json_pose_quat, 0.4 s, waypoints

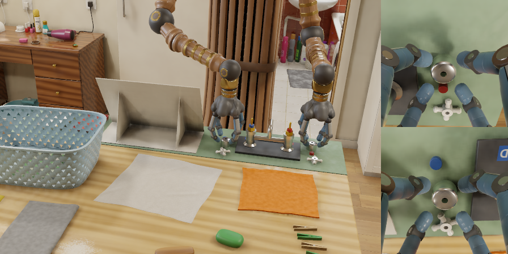R 540 94 43, 0 0 -100, 65 76 0, 58, tips 0 -39 179, 39 -1 178, 0 39 179, -39 0 179. L 444 434 43, 0 0 -100, -79 61 0, 53, tips 0 36 178, 36 0 178, 0 -36 179, -36 0 178. Base. Camera 2168 461 899, -85 -27 -44, -32 95 2
{"right": {"position": [0.540, 0.094, 0.043], "rotation": [0.001, 0.349, 0.937, 0.002], "gripper": 0.058, "thumb": [0.000, -0.039, 0.179], "index": [0.039, -0.001, 0.178], "middle": [0.000, 0.039, 0.179], "ring": [-0.039, 0.000, 0.179]}, "left": {"position": [0.444, 0.434, 0.043], "rotation": [0.001, 0.441, -0.898, 0.001], "gripper": 0.053, "thumb": [0.000, 0.036, 0.178], "index": [0.036, 0.000, 0.178], "middle": [0.000, -0.036, 0.179], "ring": [-0.036, 0.000, 0.178]}, "base": [0.000, 0.000, 0.000]}

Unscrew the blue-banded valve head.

{"right": {"position": [0.539, 0.097, 0.091], "rotation": [0.002, 0.575, 0.818, 0.001], "gripper": 0.059, "thumb": [0.000, -0.040, 0.179], "index": [0.040, -0.001, 0.178], "middle": [0.000, 0.040, 0.179], "ring": [-0.040, 0.000, 0.179]}, "left": {"position": [0.444, 0.434, 0.078], "rotation": [0.002, 0.440, -0.898, 0.001], "gripper": 0.054, "thumb": [0.000, 0.037, 0.178], "index": [0.037, 0.000, 0.178], "middle": [0.000, -0.037, 0.179], "ring": [-0.037, 0.000, 0.179]}}
